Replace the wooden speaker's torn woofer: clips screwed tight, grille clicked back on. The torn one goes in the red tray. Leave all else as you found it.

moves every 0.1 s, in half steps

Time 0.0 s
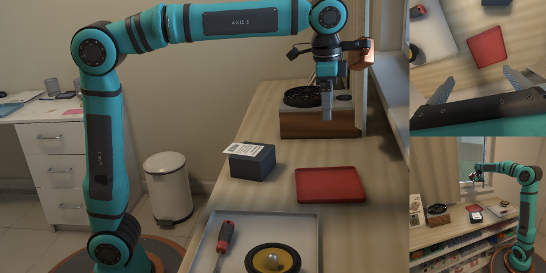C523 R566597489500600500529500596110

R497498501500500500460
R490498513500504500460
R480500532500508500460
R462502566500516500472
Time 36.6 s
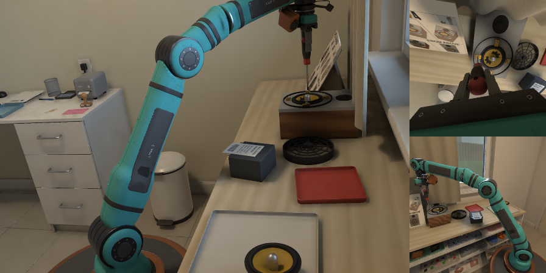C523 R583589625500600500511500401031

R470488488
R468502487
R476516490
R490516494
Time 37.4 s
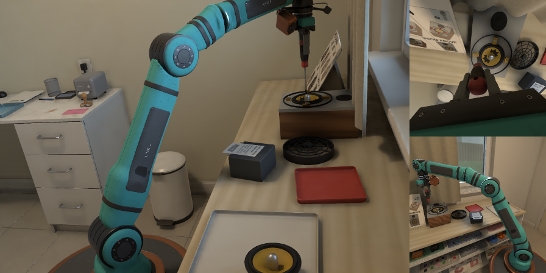C523 R581590623500600500511500401031

R522496495
R521496497
R518496497
R517498496
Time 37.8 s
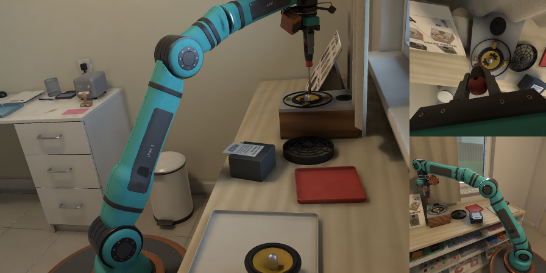C523 R585590622500600500511500401031

R518496494500506500500
R516478489500540500500
R514462481500580500500
R513462471500612500500
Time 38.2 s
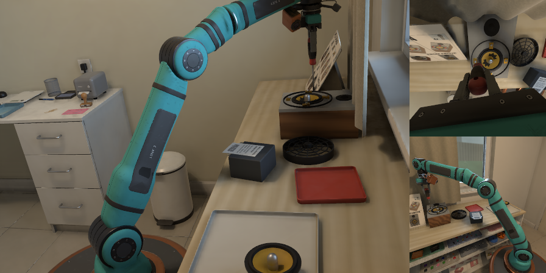C523 R587589621500600500494500400031

R515474460500624500500
R518488452500628500500
R521494447500628500500
R520496449500630500500
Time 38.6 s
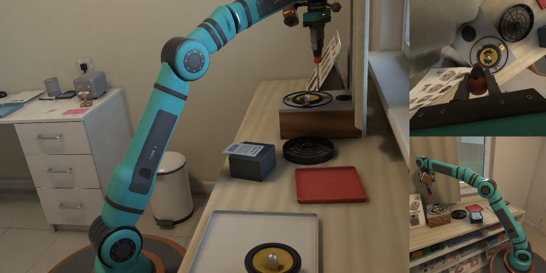C523 R590586614500600500431500428031

R520496449500630500500
R519496455501630498500
R514496462499628497500
R511500471499628497500
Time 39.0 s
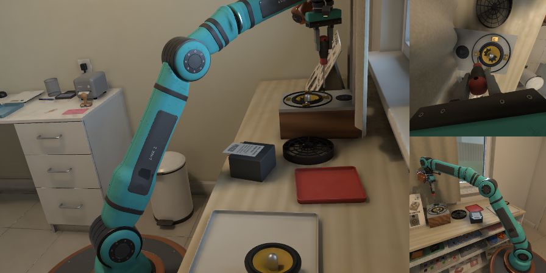C523 R594586607500600500400500492031

R507506478500622500500
R503510488500590500500
R500510493
R497508498
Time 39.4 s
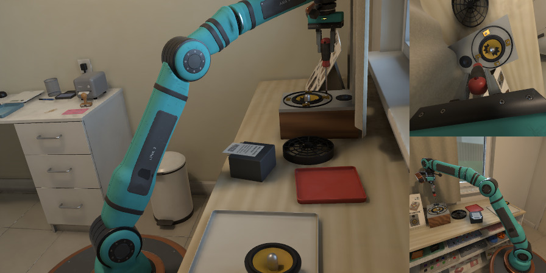C523 R595588604499600500411500546031

R497506498
R497506498
R498508499500494500500
R498506499500460500500
